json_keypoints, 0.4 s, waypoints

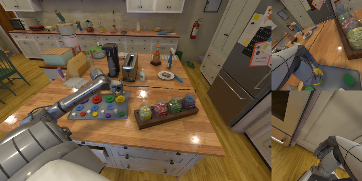R -20 -318 472, 0 0 -100, -93 -37 0, 30, tips 15 28 134, 25 74 135, 6 74 135, -11 74 131. L 527 491 1062, 0 -1 -100, -98 21 -1, 13, tips 15 -30 134, 17 -71 135, 7 -47 80, -11 -43 71. Base. Head 35 40. Camera 122 51 1600, 63 44 -64, 57 -82 0
{"right": {"points": [-20.0, -318.0, 592.2, 3.5, -308.3, 472.3, -42.7, -326.9, 472.1], "thumb": [14.8, 27.8, 134.1], "index": [24.5, 73.6, 135.0], "middle": [6.4, 74.1, 135.3], "ring": [-11.2, 74.0, 131.3]}, "left": {"points": [526.8, 492.0, 1182.1, 511.2, 494.2, 1062.0, 543.3, 487.2, 1062.2], "thumb": [15.2, -29.9, 134.1], "index": [16.6, -70.9, 135.3], "middle": [6.8, -46.9, 80.2], "ring": [-10.9, -43.2, 71.0]}, "base": [0.0, 0.0, 0.000], "head": [0.612, 0.699]}

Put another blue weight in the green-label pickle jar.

{"right": {"points": [-20.1, -318.6, 592.0, 3.4, -308.8, 472.2, -42.7, -327.3, 471.9], "thumb": [14.6, 27.6, 134.1], "index": [24.7, 73.6, 134.6]}, "left": {"points": [477.2, 565.5, 1149.4, 461.2, 568.0, 1029.4, 493.9, 563.1, 1029.4], "thumb": [15.8, -29.6, 134.2], "index": [16.4, -71.8, 135.4], "middle": [6.8, -47.0, 79.8], "ring": [-10.9, -43.2, 70.4]}, "base": [-0.1, 0.1, 0.000]}
